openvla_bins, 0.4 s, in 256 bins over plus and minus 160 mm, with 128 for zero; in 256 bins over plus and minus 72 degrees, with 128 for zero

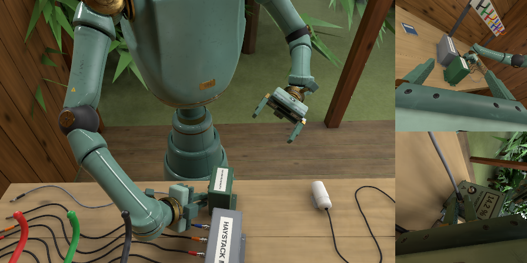R 15 195 741, 62 0 78, 9 -99 -7, 14. L 217 -15 741, -56 66 -50, -79 -60 10, 110. Base. Camera 694, -5 -74 -68

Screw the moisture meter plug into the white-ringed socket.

127 128 129 95 124 134 60 128 128 128 128 128 128 255 128 128 128
